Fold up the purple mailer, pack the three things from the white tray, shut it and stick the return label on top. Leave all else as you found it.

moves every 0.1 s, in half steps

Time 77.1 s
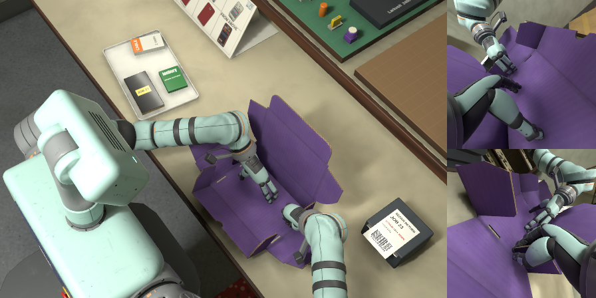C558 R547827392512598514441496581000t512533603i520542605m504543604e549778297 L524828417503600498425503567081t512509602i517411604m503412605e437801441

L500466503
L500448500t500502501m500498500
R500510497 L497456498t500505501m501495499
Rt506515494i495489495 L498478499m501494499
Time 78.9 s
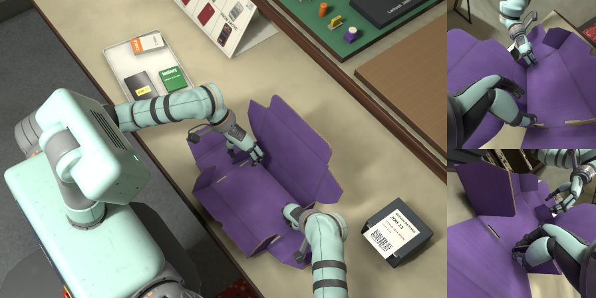C558 R547827392512598514441496581000t513533603i520541605m504543604e549778297 L515810430505600498409506540044t513486604i517430605m503429605e427798450

L480488535501482498500t501493499i500507499m500506499e475502504
L482494536501478498500t500506500i500500501m500502500e474504499
Rt508516493i497489494 L484498533500478500500t500505500e475504497
L486506527500480500500i500498500e479506495
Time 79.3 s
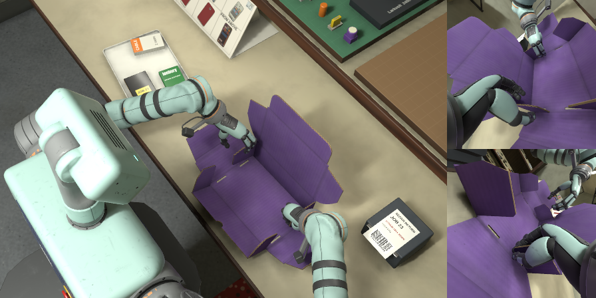C558 R547827392512598514441496581000t513533603i519542605m504543604e549778297 L511809438507600498403507525040t513486604i518433606m503433605e421798450

L492510519500484500500e486510492
R501510498i499491495 L498506510500490500500e493506495
Rt499508497i500496498m499500500
Rt498502500i501499500m499503502 Lm500499501
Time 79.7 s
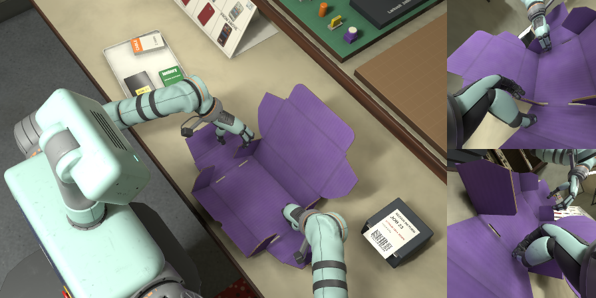C558 R547827392512598513441496581000t516535602i516541604m504538602e549778297 L510810441507600499402507517044t513489604i518433605m503433604e419799450

Rt497500500i501499500
Rt499502500
Rt499502500
R500508497t499502500 Lm500498502
R499502494498498499500t499499500i500501500m500503501 L496504495
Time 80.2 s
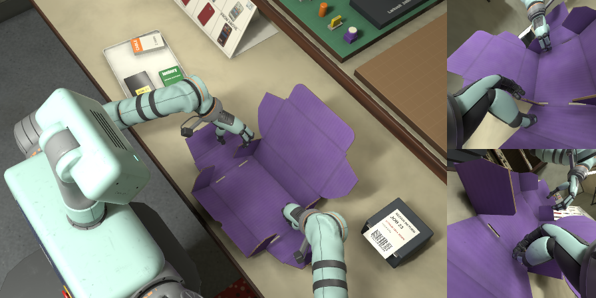C558 R547827392512598514441496581000t514535603i517541604m503540604e549778297 L510810441507600499402508517044t513489604i518433605m503433604e419799450

R500496493498496499500t499495501i500506501m500508501 L492506490
R499494494500496500500t499491501i500510501m500511501 L489510488
R500492497t500491502m500510501 L489512485m500497502
Rt500491502 L488514482
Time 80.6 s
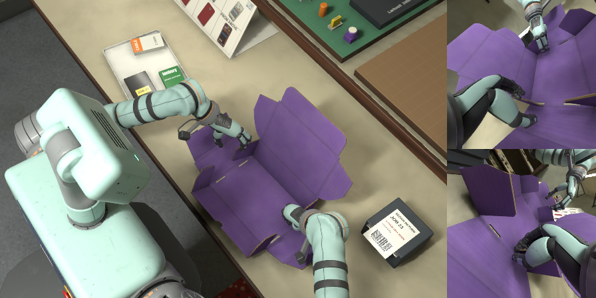C558 R547827391512598514439496580004t513532603i518548605m503549605e549777297 L508810439508600499402508517043t513489604i518433605m503434605e417800448

Rt500492501 L487516484
Rt500493501 L489516485
Rt500493501 L490516486m500495501
L492516487
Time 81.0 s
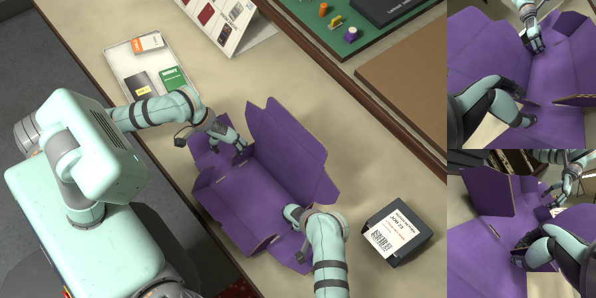C558 R547826391512598513439496579013t513527604i518552605m503553605e549777297 L506813436508600499402508517043t513489604i518433605m504435605e414802446

L492514490m500494501
Rt500495501 L496512495m499494502
Lm499495502
Lm499495502
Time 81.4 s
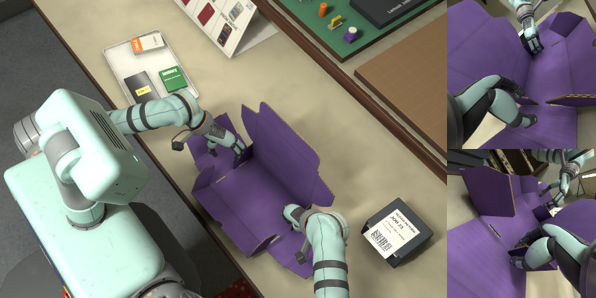C558 R547826391512598513439496580016t512524604i518552605m503553605e549777297 L504814434508600499402508517044t513489604i518433605m504432605e413803445

Rt501497501
hold
Rt501498501
hold
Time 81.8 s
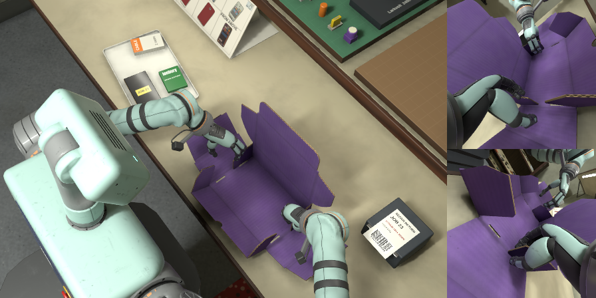C558 R547826391512598513439496579016t512524605i518552605m503553605e549777297 L504814434508600499402508517044t513489604i518433605m504432605e413803445

Rt501499501
Rt501500500m500499500
R498498499t500507500i500495500m500495500
Rt500508499
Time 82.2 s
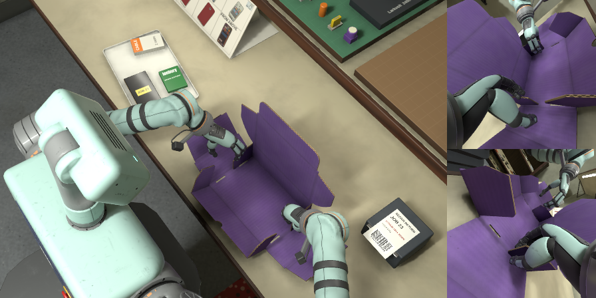C558 R547826391512598513439497579014t513525605i518552605m503552606e549777297 L504814434508600499402508517044t513489604i518433605m504432605e413803445

R498498499i500495500m500494500
Rt500502500i500494500m500494500 Lm499495502
Ri500495500m500494500 Lm499499500
Rt500501500m500499500 Lm500503499
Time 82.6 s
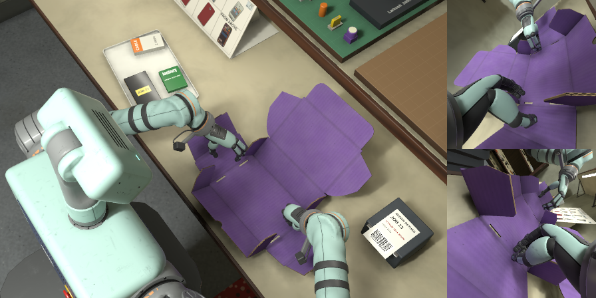C558 R547826391512598513439496579001t513531605i518545606m503545606e549777297 L505816435507600499402507517046t513489604i518433605m503428607e413803445

R497496498t501510497i500494497m500497498 Lm501504498
Rt502522491i499488494m501494496
R498500499t504530484i498482490m501490494
R498506499t503520491i498488494m500494497 Lm500501500
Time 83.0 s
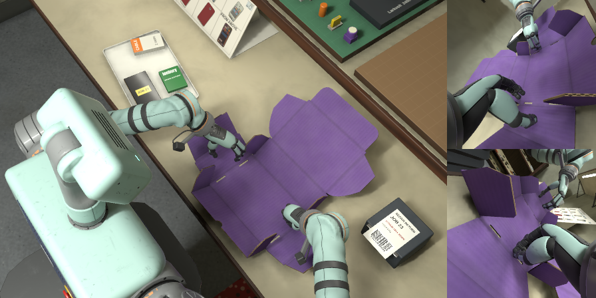C558 R547826391512598513439496580000t512539603i518542604m504542604e549777296 L505815435507600499402507517045t513489604i518433605m504432605e413803445

R498510499t502509496i499493497m500497499 L498490499
R498510499t501499500i499499500m499500501 L498478499
R498508499t500495501i498504502m500501501 L505468482504506498500e519496504
L517464455511516495500e537498499
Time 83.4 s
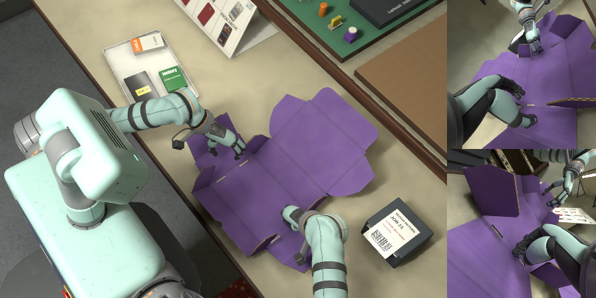C558 R546827391512598514439496580000t511539602i518538603m503543605e549778297 L505811433508600500402507519044t513489604i518433605m504432605e415802446

Rt501498500 L519464428517524493500e542502495
Rt501498500i501505502 L512466406522530489500e544506489
L499478394522532489500e533512477
Rt501498500i502505502 L484498391521530491500e520520465
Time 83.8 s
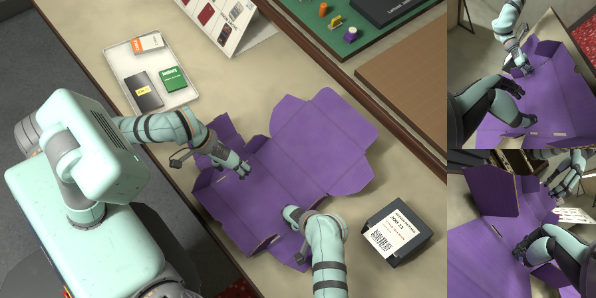C558 R547827391511598514439496580000t510537602i518538603m503543605e549778297 L507805414516598513409509541044t513489604i518433605m504432605e424803443

R501508498i502505502 L474514391519528491500e504526456
L469530395516524492500
Rt500498500i502506502 L465542404515522493500
L460550411513520495500
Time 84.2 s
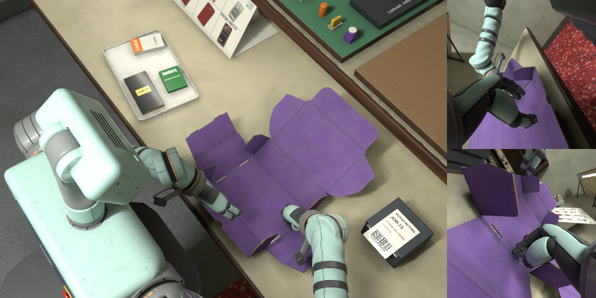C558 R547827391512598514440496580000t510537602i519538603m503543605e549778297 L502810394525594522418508556044t513489604i518433605m504432605e422809433

L455554442511516495500
L454554485507512497500
L470546511504508498500
L496534517
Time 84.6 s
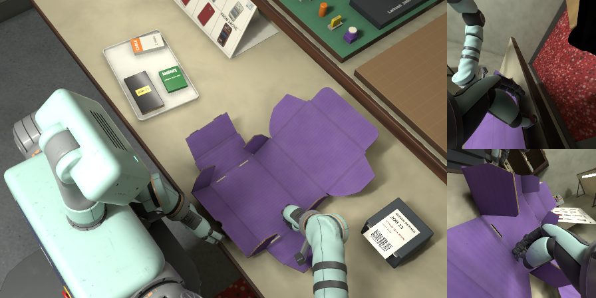C558 R547827391512598514440496580000t510536601i519539603m503543605e549778297 L493823385531591527425506566044t513489604i518433605m504432605e411809434

L516512519496500502500
L528486522490500508500
L531470522485500514500
L530468523483500517500
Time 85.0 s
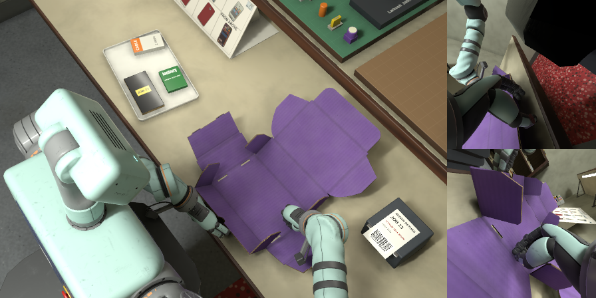C558 R547828391512598514440496580000t510536601i519538603m503543605e549778297 L497823389528594522425507566044t513489604i518433605m504434605e416807439

L528468522481500516500
Rm500499500 L527470524480498515500m499498500
L529476525484498513500
L532478525
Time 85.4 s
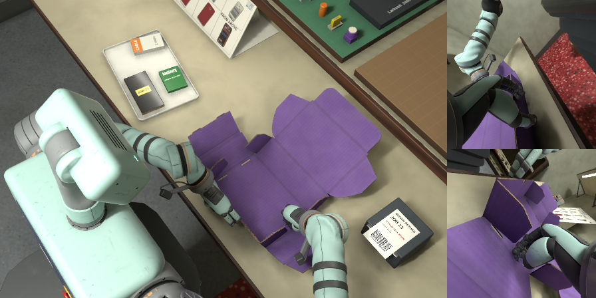C558 R547828391512598514440496580000t510536601i519538603m503543605e549778297 L503817394515599507424507565044t513489604i518433605m504433605e424802445

L523482519
Rm500499499
L503496502m498499500
L502496501
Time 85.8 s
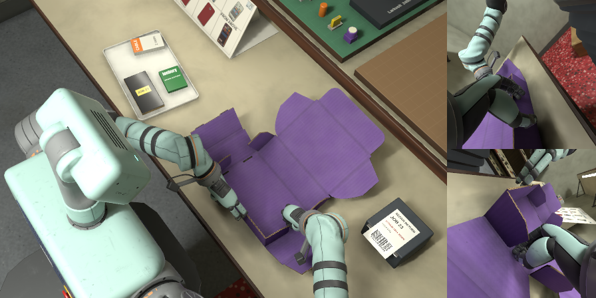C558 R547827391512598514440496580000t510536601i519539603m503543605e549778297 L506816396515599506424507565044t513489604i518433605m504433605e427800447

hold
hold
Lm499499500
Rt500497501i502506503m500501500 L494500501500502500500t500505500i500495500m498493500
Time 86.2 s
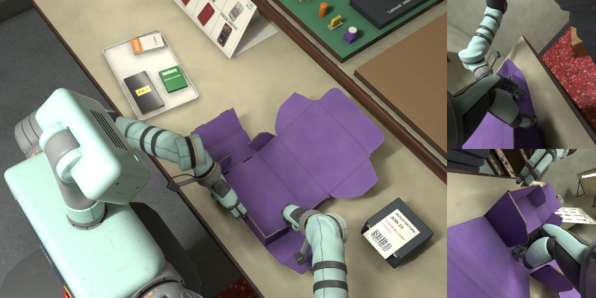C558 R547827391512598514440496580000t510536601i519539603m503543605e549778297 L506815396515599506424507565044t513489604i518433605m503433605e427800447

R501508496t500492501i503511503m500505500 L481506499502508497500t500510500i500489500m498486500
R502508494t500486502i502518504m500511501 L469514493509508491500t500516500i500484500m498478499
R502504494t500485501i502520503m500512500 L462522481518504485500t500517499i500484499m499473497
R500494493t502485502i501519502m500510500 L461516472519502484500t500513499i500489499m499477497
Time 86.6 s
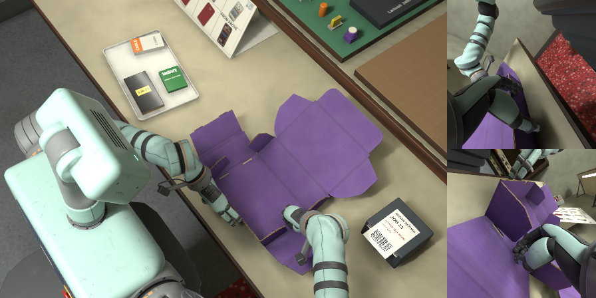C558 R547827391512598514439496580000t509532601i519541603m503549605e549778296 L502818396520598510428507569070t513501604i518420605m502417605e420802445

R502476494t503486503i500519502 L462494471512500489500i500494499m500483497
R504462498499502502500t504490503i498510500 L479476488504500498500m500492498
R503464507497502505500t503496502i499501500 L518464523494502508500m501505502e536482523
R504468512493500510500t500502500i499497499 L552472551486502517500m502511503e556464542
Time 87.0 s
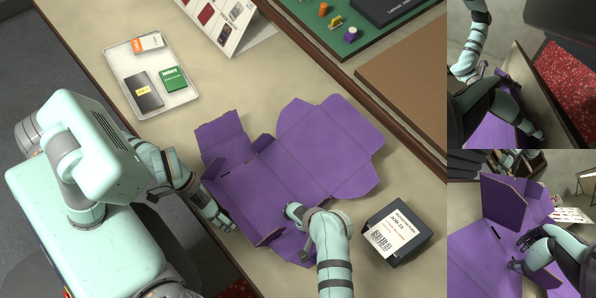C558 R548822390511599513440496580030t512517604i519562606m503557605e551774297 L497816392525595517429506570081t513511603i518411604m502397602e420803445

R508466513487500518500t499505500i500496500 L568500567483502520500m501512503e549462542
R512462511483502520500 L573516571485502518500e543466530
R513462506485502521500t500503500i500498500 L577516568484502516500e551470521
R513462502486500520500t501502500i499498499 L578514567486500512500e557472513
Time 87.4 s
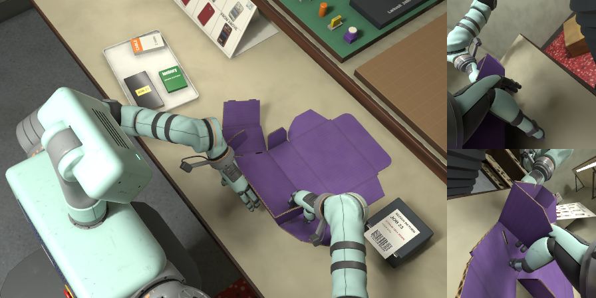C558 R550814393496600501441496581024t512521604i519558606m503557605e555768303 L514817409509600503429504571081t513511603i518411604m503410605e431795452

R518464503486502520500 L571520569490500510500e554476506
R523468506485502521500i499500500 L553526560494500508500e541484497
R524474512484502523500 L525534530498500503500
R523480519482502522500 L503538507
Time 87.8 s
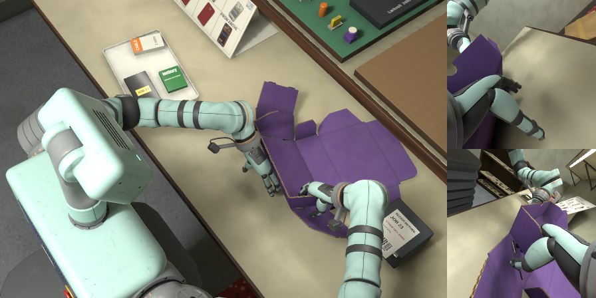C558 R555807394479597490443496582022t512522604i518557605m503557605e557763312 L526824420503600497429504571081t513511603i518411604m503410605e439792452

R524492524483500520500 L496538499
R518498523489500516500 L497530498
R506498512494502508500 L498514499
hold
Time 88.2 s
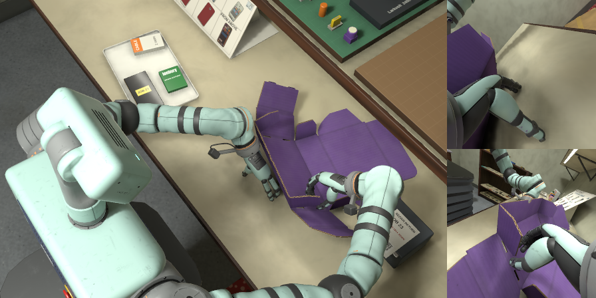C558 R558806398467593482444496583022t513522604i518557605m503557605e556761324 L526829420503600497429504570081t512512603i518411604m503410605e439794450

hold
Lt501498501
R500498500 L494504501
L493492500t501497501
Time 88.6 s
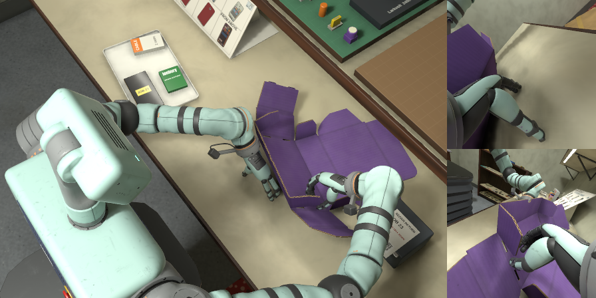C558 R558807398467593482444496583022t513522604i518557605m503557605e556761324 L526829420503600498429504570081t512511603i518411604m503410605e438794450

L482474495499504502500m501500500
L460448484500510500500
L448430480500516500500t500501500
L449420482500518500500
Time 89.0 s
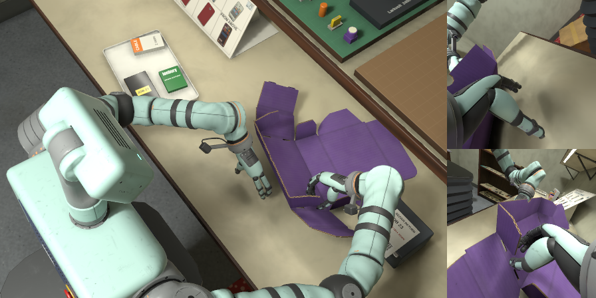C558 R559807398467593482444497583022t513522604i518557605m503557605e556761324 L519819417503600498434504575081t513509604i518411604m504410605e435790455

L463412486500518500500
L480402493499518502500e521450532
L496396499499516502500
L506396502499516502500
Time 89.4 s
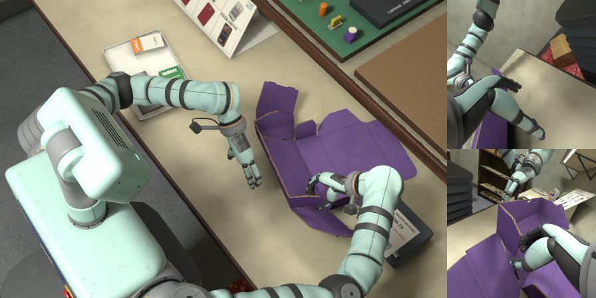C558 R559807398467593482444497583022t513522604i518557605m503557605e556761324 L514802416503600497443504582081t513510603i518411604m504410605e439779463

L520410509499518502500
L543434523500518500500
L565458533500516500500
L583476541500516500500e574468471
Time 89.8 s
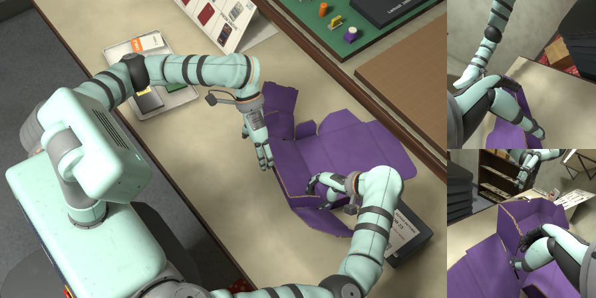C558 R558807398467593482444497583022t513522604i518557605m503557605e556761324 L524784421501600497456504590081t513510603i518411604m504410605e450766464

L574490537500514500500
L536496518
hold
L496498499
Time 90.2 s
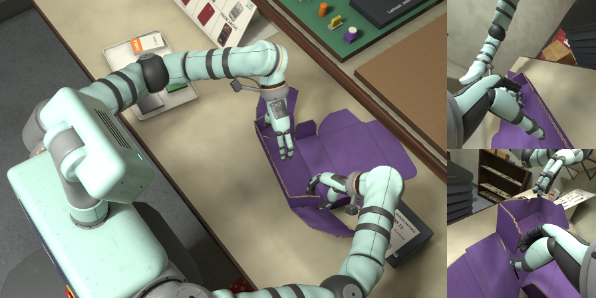C558 R559807398467593482444496583022t513522604i518557605m503557605e556761323 L534783426501600496462504592081t513510603i518411604m504410605e459763461

hold
L504514501
L520546507
L529574511
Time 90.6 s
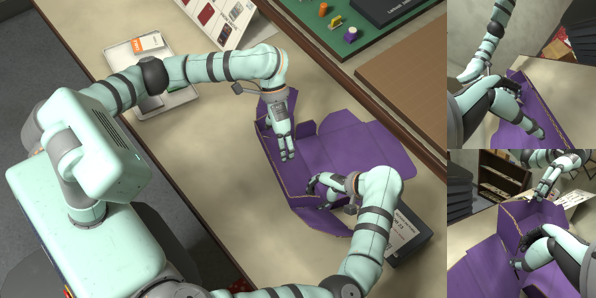C558 R558807398467593482444497583022t513522604i518557605m503557605e556761324 L535786426501600496462504592081t513510603i518411604m504410605e460765459

L534586511
L532586513501500498500
L529580511
L520566507
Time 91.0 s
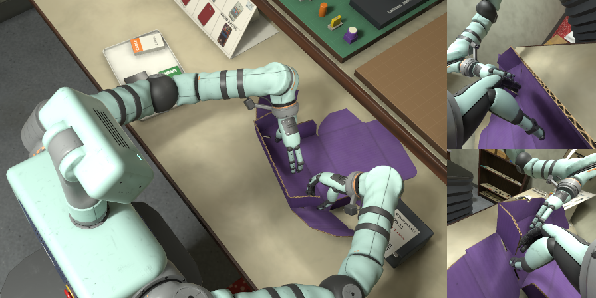C558 R559807398467593482444497583022t513522604i518557605m503557605e556761323 L543807429501600496462504592081t513510603i518411604m504410605e464771451

L506548502
L492534497
L482528495501500498500
R496494499 L479526495
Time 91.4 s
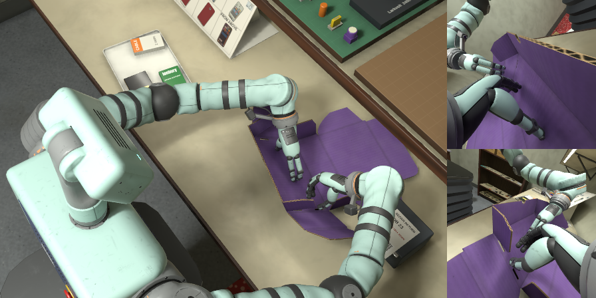C558 R559807398467593482444496583022t513522604i518557605m503557605e556761323 L544816429501600496462504592081t513510603i518411604m504410605e464776448

R496488499 L479530495
R498482499 L482530495
R498480499 L486530495
R497482498 L491530496
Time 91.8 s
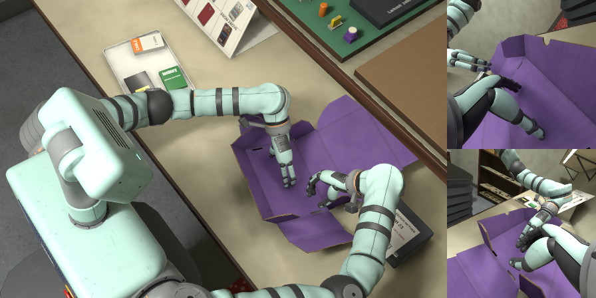C558 R559804398467593482444497583022t513522604i518557605m503557605e556759323 L540823428502600497462504592081t513510603i518411604m504410605e460780448

R497484498 L494524498
R496486499 L492516497500498500500
R492488497501498498500 L485508490500494500500
R492492494501496498500 L477504484500490500500
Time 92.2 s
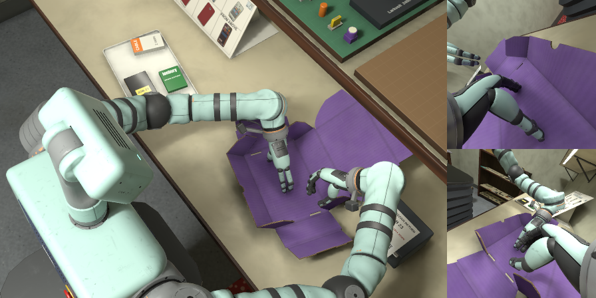C558 R558802398467593482444496583022t513522604i518557605m503557605e557758322 L539828428502600497461504592081t512511603i518411604m504410605e458783447

R490498493502496497500 L466502479500486500500
R487502494502496497500 L458502473500484500500m500501501
R486504492502494497500 L457502470499482502500t503498501
R489504492 L456502469499480502500t504498501
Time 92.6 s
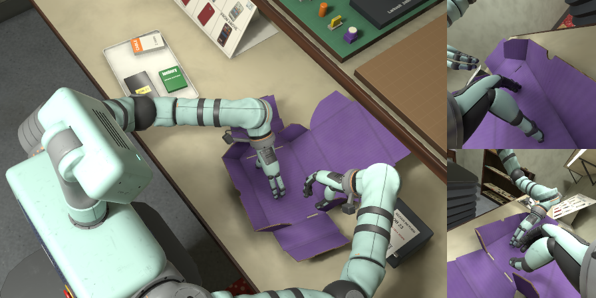C558 R556802397470594482441497581022t513522604i518557605m503557605e557759320 L532828423502600497451503587081t511512603i518411604m503409605e448788450

R493500495501498498500 L455502466499480502500m500502501
L457502467499482502500t504498501m501503500
L461502472498484499500t504498501
L467502477498486499500t504497501
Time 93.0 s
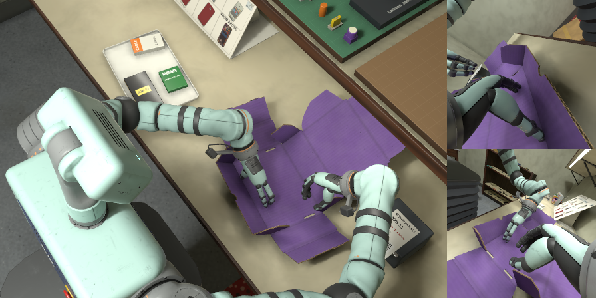C558 R556803396471594482440497580022t513522604i518557605m503557605e557759319 L523828416503600497439504579081t512512603i518411604m503410605e438793451

L474502482499490502500
L482504487499494502500t505496502
L490510493
L495512497e496512488
